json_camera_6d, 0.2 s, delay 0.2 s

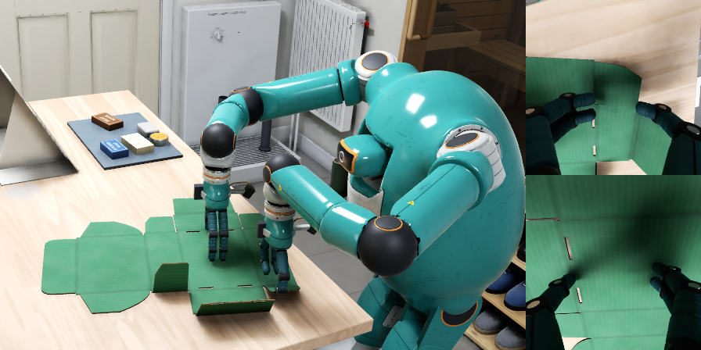R -108 139 1685, -7 90 44, 21 44 -87, 107, tips 0 -63 145, 12 62 147, -12 61 147. L 24 211 1531, -6 92 39, 20 39 -90, 50, tips 0 38 133, 12 -30 131, -12 -30 131. Base. Camera 900, 7 -89 -44
{"right": {"position": [-0.108, 0.139, 1.685], "rotation": [0.976, -0.024, 0.217, 0.205, 0.442, -0.873], "gripper": 0.107, "thumb": [0.000, -0.063, 0.145], "index": [0.012, 0.062, 0.147], "middle": [-0.012, 0.061, 0.147]}, "left": {"position": [0.024, 0.211, 1.531], "rotation": [0.978, -0.026, 0.208, 0.201, 0.389, -0.899], "gripper": 0.050, "thumb": [0.000, 0.038, 0.133], "index": [0.012, -0.030, 0.131], "middle": [-0.012, -0.030, 0.131]}, "base": [0.000, 0.000, 0.000]}

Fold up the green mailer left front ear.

{"right": {"position": [-0.108, 0.150, 1.690], "rotation": [0.976, -0.030, 0.214, 0.206, 0.438, -0.875], "gripper": 0.091, "thumb": [0.000, -0.049, 0.148], "index": [0.012, 0.054, 0.148], "middle": [-0.012, 0.059, 0.148]}, "left": {"position": [0.021, 0.185, 1.537], "rotation": [0.980, -0.023, 0.198, 0.172, 0.597, -0.784], "gripper": 0.038, "thumb": [0.000, 0.025, 0.127], "index": [0.012, -0.030, 0.130], "middle": [-0.012, -0.030, 0.130]}, "base": [0.000, 0.000, 0.000]}
